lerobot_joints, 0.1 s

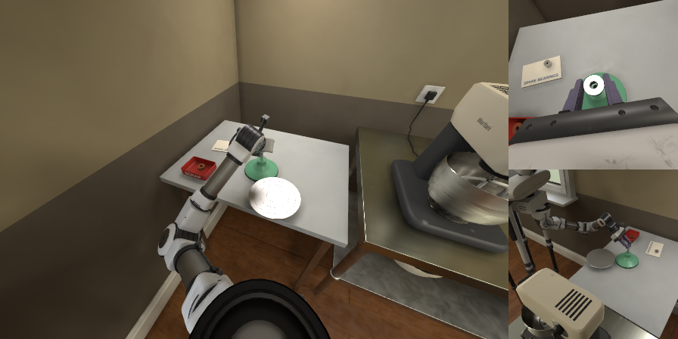R joints -53 59 59 118 136 87 -29, 833 13 989, 74 -15 -65, -19 -98 1, 35. Torso joints 606. Camera 253 6 1403, 73 5 -68, 7 -100 0
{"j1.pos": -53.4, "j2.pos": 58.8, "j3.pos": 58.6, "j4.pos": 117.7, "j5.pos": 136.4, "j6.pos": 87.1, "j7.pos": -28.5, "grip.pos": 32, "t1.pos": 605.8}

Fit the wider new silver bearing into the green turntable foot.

{"j1.pos": -53.6, "j2.pos": 58.1, "j3.pos": 59.4, "j4.pos": 117.5, "j5.pos": 137.2, "j6.pos": 86.3, "j7.pos": -28.3, "grip.pos": 0, "t1.pos": 605.8}
